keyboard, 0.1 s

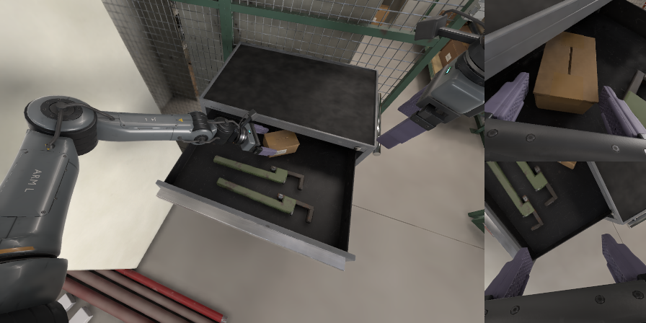R 306 274 241, -9 99 12, 68 -3 74, 94. L 101 579 420, 82 54 19, 23 0 -97, 94. Base. Head 21 60. Camera 619, 0 87 50, 100 0 0

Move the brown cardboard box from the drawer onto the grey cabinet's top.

L> d7 f5 w2
